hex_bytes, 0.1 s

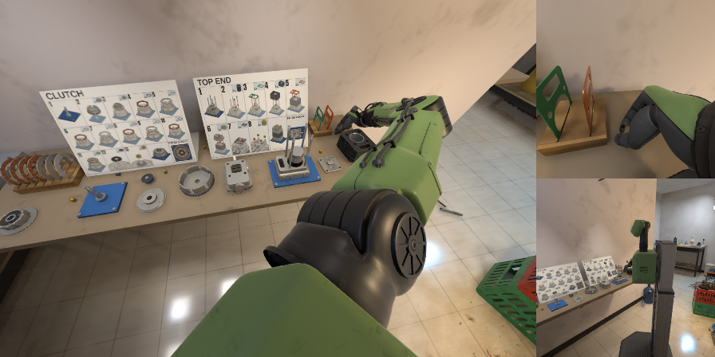R 331 553 685, -44 89 13, 30 1 95, 10, tips 16 26 125, 16 59 126, 7 44 74, -10 40 66. Base. Head -49 54. Camera 568, 0 81 58, 100 0 0

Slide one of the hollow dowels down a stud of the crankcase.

800800800800800800FD38008008008027E0803800800800800800800800800800800800
